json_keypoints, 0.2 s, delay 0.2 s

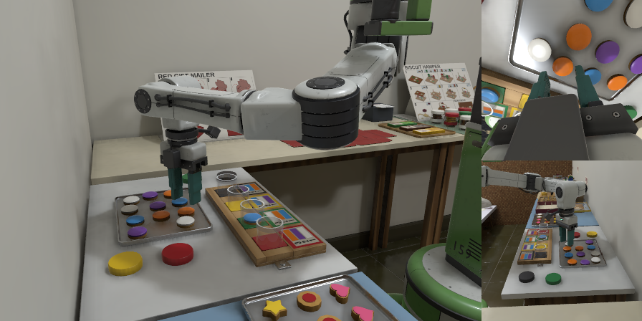R 778 13 51, -1 0 -100, 69 -72 0, 44. Base. Camera 811 800 372, -19 -94 -30, -98 20 -1
{"arm": {"points": [779.1, 13.6, 170.7, 756.3, 36.2, 50.8, 800.4, -9.5, 50.6]}, "base": [0.0, 0.0, 0.000]}

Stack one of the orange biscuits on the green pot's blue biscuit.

{"arm": {"points": [779.8, 12.4, 165.1, 757.7, 35.0, 45.0, 801.7, -10.8, 45.1]}, "base": [0.1, -0.1, 0.000]}
